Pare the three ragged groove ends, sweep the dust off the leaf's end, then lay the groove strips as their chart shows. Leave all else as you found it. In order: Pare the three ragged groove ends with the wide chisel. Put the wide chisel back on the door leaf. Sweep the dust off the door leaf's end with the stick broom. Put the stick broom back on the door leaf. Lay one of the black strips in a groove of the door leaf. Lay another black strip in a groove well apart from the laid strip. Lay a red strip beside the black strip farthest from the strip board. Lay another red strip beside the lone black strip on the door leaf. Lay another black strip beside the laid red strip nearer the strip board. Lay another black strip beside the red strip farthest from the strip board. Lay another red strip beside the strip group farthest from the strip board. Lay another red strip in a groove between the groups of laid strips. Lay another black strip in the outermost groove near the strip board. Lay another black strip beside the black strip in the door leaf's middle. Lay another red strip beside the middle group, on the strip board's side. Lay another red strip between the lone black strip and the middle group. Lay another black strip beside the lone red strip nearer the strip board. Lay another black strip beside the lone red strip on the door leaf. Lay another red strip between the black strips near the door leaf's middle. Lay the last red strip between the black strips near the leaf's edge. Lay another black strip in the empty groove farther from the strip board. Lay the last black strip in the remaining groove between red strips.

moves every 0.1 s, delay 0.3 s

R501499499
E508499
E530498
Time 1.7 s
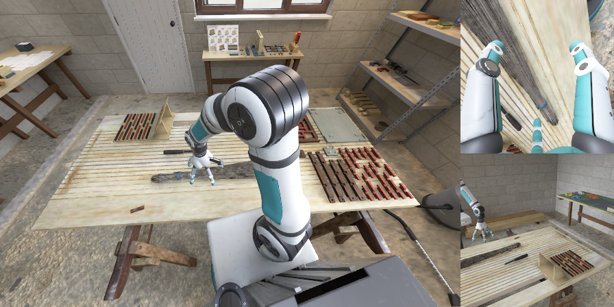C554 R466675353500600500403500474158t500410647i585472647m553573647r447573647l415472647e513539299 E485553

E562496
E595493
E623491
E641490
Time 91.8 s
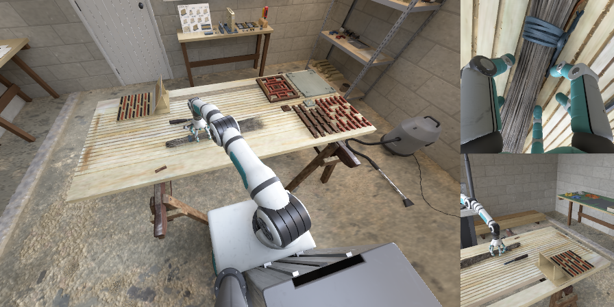C557 R449711433500600500529500596088t500431646i544487647m525535646r475537647l429476646e495613349 E485556

Rt500531495i466508482m480473483r518472483l545517494
Ri477506488m486482488r510471485l536516494
Rt500529492i473501489m489485493r504469488l536521489
Rt500529491i478495493m492486495r496476495l535524488
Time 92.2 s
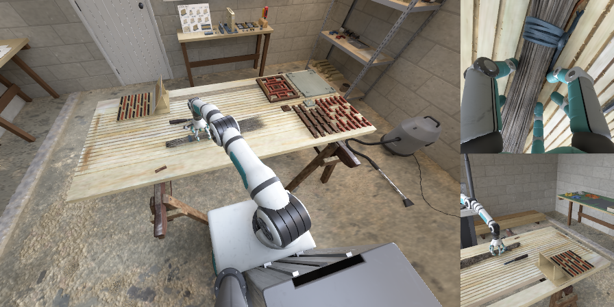C557 R449711433500600500529500596064t500443646i530492643m517523642r485531644l438477647e495613349 E485556

R501497499i480493493m492486493r495477494l535526487
R501495499i480491492m492484490r494476492l535527487
R501492499i480490491m492484489r493475491l534528487
R502484499i480489491m492483488r492474491l534529486
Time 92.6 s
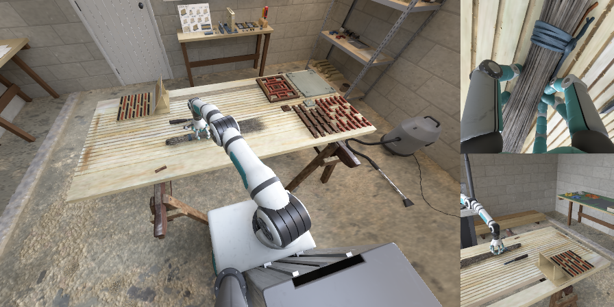C557 R449711433500600500529500596042t500450646i520503639m508513637r498521639l447475647e495613349 E485556

R502475499i480488491r491474491l533530487
R501462499i480487491r490473491l532531487
R501455499t500528491m493483488r489473491l532532486
R502459499i480486491r487473491l532533486
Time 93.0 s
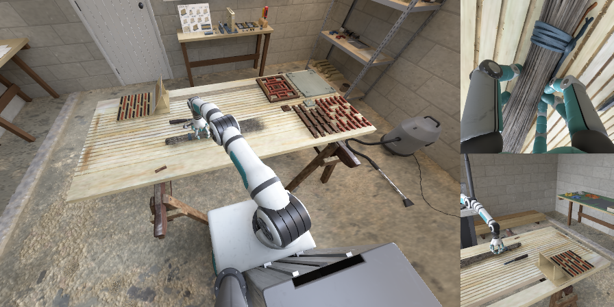C557 R449709433500600500529500596042t500450646i520503641m508513639r497521641l447475647e495611349 E485556

R502470499
R501484499i480484491m494483488r487472491l532534485
R501493499i480483491l531535485
hold
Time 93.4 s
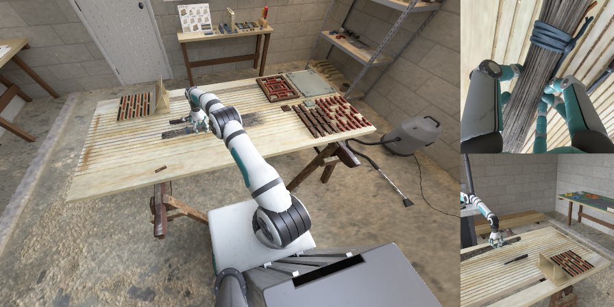C557 R449692433499600500529500596042t500450646i520503641m508512639r497521641l447476647e496599347 E485556

Ri479481491m493482487l531535485
hold
Rt501528491i479480491
R502498499
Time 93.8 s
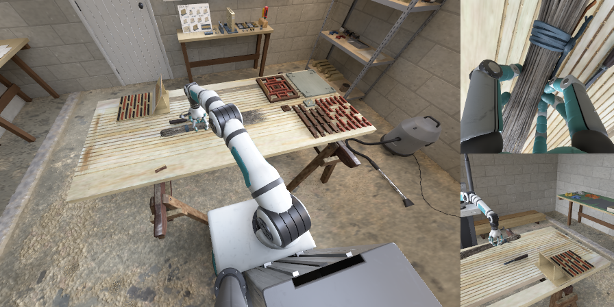C557 R449689433499600500529501596042t500449646i520502641m509512639r498521641l447476647e496598347 E485556

hold
R502498498
R502498498
Rt501528491i478480490m493481486r486473492
hold
B499501500
B496506499
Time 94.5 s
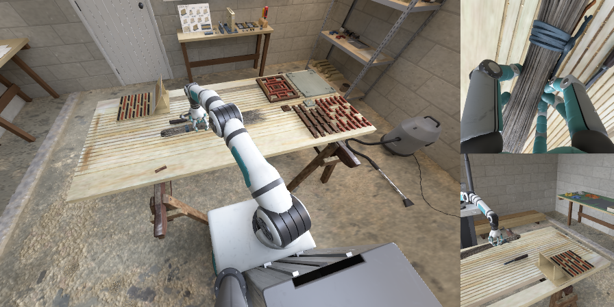C557 R449689433499600500529501596042t500449646i520502641m509512639r498521641l447476647e496597347 E485556

B491513499
Rt501528491m492481485l531536485 B486520498
B482526498
B478531497
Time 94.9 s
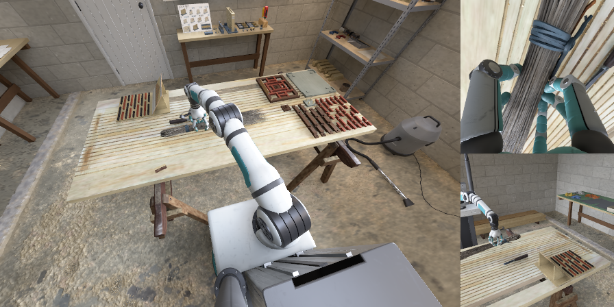C557 R449689433499600499529501596042t500449646i520502641m510511639r498521641l447476647e496597346 E485556

Rt501528491m492480484 B475535496
B472540496
B470543496
B468545496
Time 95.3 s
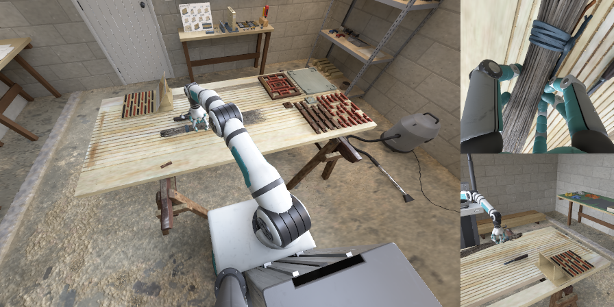C557 R449689433499600500529501596042t500449646i520502641m510511639r498521641l447476647e496597346 E485556

B467547495
Rt501528491m491480483 B467547495
B467546496
B468545496
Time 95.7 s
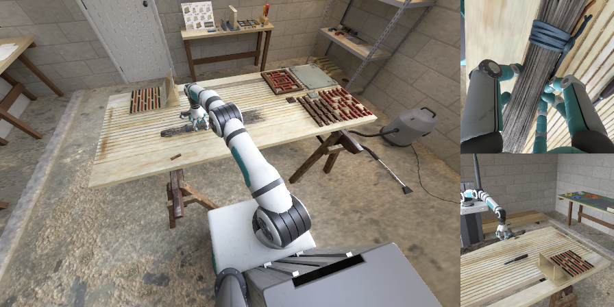C557 R449689433499600500529501596042t500449646i520502641m510511638r498521641l447476647e496597347 E485556

B471542496
B474538496
Rt501529491i477481490 B476534497
B479529497
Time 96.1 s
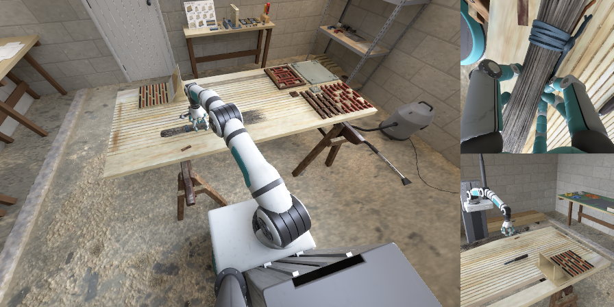C557 R449689433499600500529501596042t500449646i520502641m510511638r498521641l447476647e496597347 E485556

B484523498
B488517498
Rt501529490m490480482r485474492 B493510499
Rt501529490 B497504499
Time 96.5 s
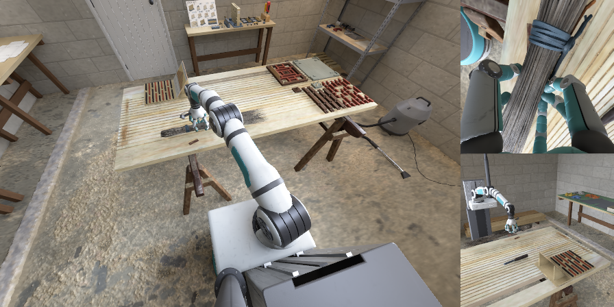C557 R450689433499600500529501596042t500449646i520502641m510511638r498521641l447476647e496597346 E485556

Rt501529490 B500504500
Rt501529490 B500509500
Rt501529490 B499515499
Rt501529490 B498521498
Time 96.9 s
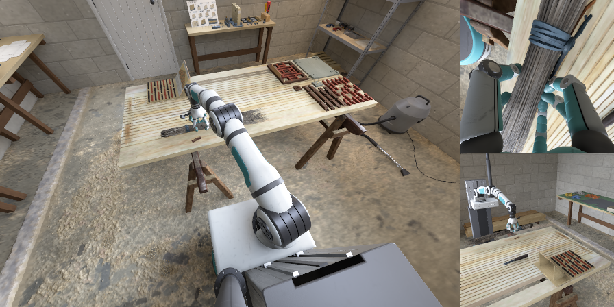C557 R450689434499600500529500596042t500449646i520502641m510511638r498521641l447476647e497597347 E485556

Rt501529490 B498527498
Rt501529490 B498532498
Rt501529490 B498537498
Rt501529490 B497542497
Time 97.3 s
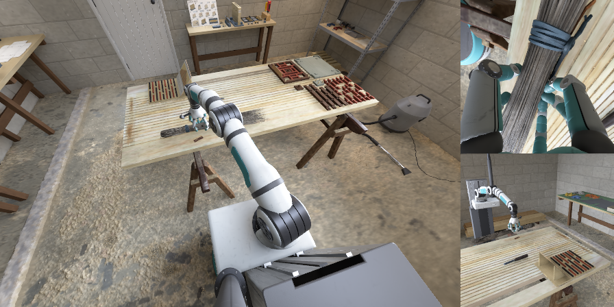C557 R449689433499600500529501596042t500449646i520502641m510511638r498521641l447476647e496597347 E485556

Rt501529490 B496547497
Rt501529491 B496551497
Rt501529491 B497555497
Rt501529490 B496558496
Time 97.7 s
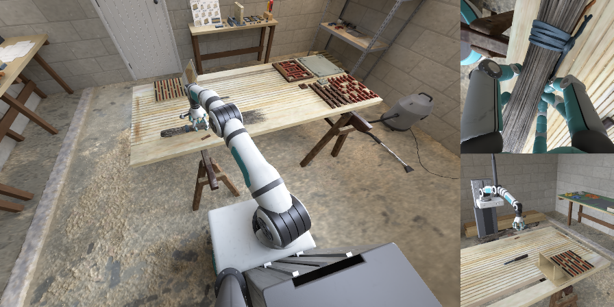C557 R449689433499600500529501596042t500449646i520502641m510511638r498521641l447476647e496597347 E485556

Rt501529490 B496561496
Rt501529490 B496563496
Rt501529491 B496565496
Rt501529491 B495566496
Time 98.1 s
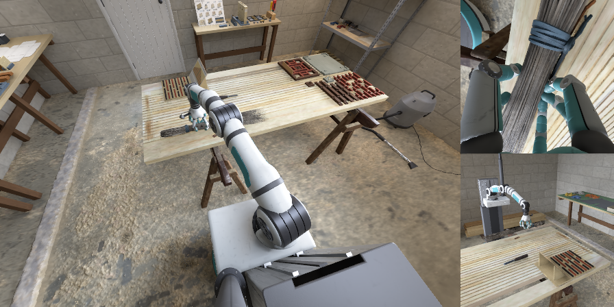C557 R449689433499600500529501596042t500449646i520502641m510511638r498521641l447476647e496597347 E485556

Rt501529491 B495567496
Rt501529490m490481482 B496567495
Rt501529490 B496567495
Rt501529491 B496566496
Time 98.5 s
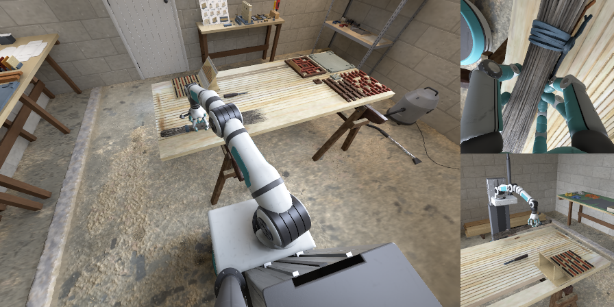C557 R449689433499600500529501596042t500449646i520502641m510511638r498521641l447476647e493597346 E485556

Rt501529491 B496564496
Rt501529491m490481483 B496562496
Rt501529491 B496560496
Rt501529491 B496557497
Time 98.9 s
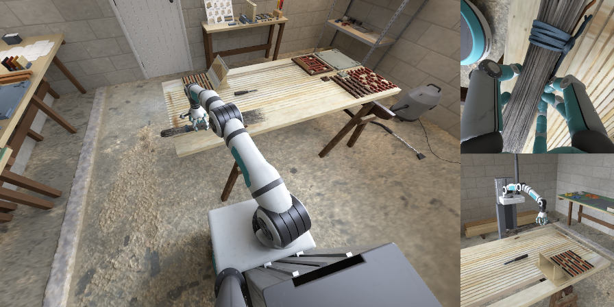C557 R449689433499600500529501596042t500449646i520502641m510511638r498521641l447476647e493597346 E485556

Rt501529491 B496553497
Rt501529491 B496548497
Rt501529491 B497544497
Rt501529491 B497540497
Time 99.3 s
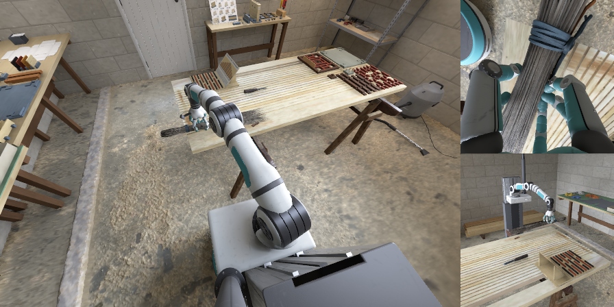C557 R450689433499600500529501596042t500449646i520502641m510511638r498521641l447476647e497597347 E485556

Rt501529491 B498535498
Rt501529491 B498530498
Rt501529491 B498524498
Rt501529491 B499518499
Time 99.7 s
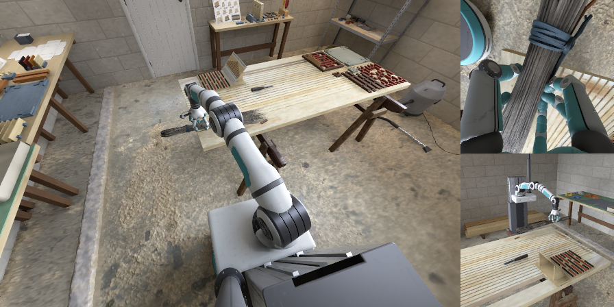C557 R450689433499600500529501596042t500449646i520502641m510511638r498521641l447476647e497597347 E485556

Rt501529491 B499512500
Rt501529491 B500506500
Rt501529491 B502503499
Rt501529491 B506504499
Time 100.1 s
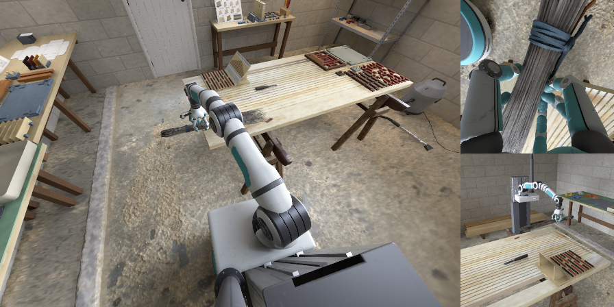C557 R450689433500600500529500596042t500449646i520502641m510511638r498521641l447476647e497597347 E485556

Rt501529491 B511508499
Rt501529491 B517512499
Rt501529491 B523516499
Rt501529491 B528520498
